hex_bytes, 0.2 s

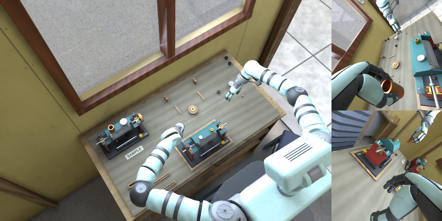R 342 1473 798, 0 100 -1, -82 -1 -58, 54, tips 13 6 104, 20 72 105, 6 73 105. L 35 1379 535, 0 100 0, -30 0 -95, 22, tips 13 -22 104, 20 -57 105, 5 -55 105. Base. Camera 1609, -2 90 44, 100 3 0

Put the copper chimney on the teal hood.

7E37C2823800800800519800800800800800800800800800800800800800800800E87800800800800800800800800800800800800
